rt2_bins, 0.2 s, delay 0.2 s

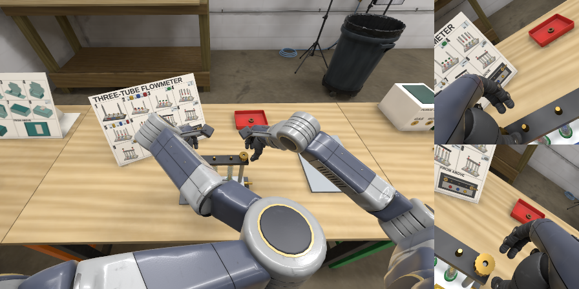R 516 -116 203, -1 17 -99, 100 9 1, 35, tips 15 21 124, 23 71 125, 6 71 125, -10 40 66, -21 39 60. L 515 76 203, 0 -16 -99, -100 -1 0, 35, tips 15 -22 125, 24 -72 125, 6 -72 125, -10 -41 66, -21 -39 59. Base. Head 0 49. Camera 112 -4 699, 66 0 -75, 0 -100 0

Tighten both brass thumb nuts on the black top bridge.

0 125 130 128 124 127 155 160 128 128 128 128 128 128 128 128 128 128 128 128 128 128 128 126 131 128 132 128 128 161 128 128 128 128 128 128 128 128 128 128 128 128 128 128 128 128 128 128 128 128
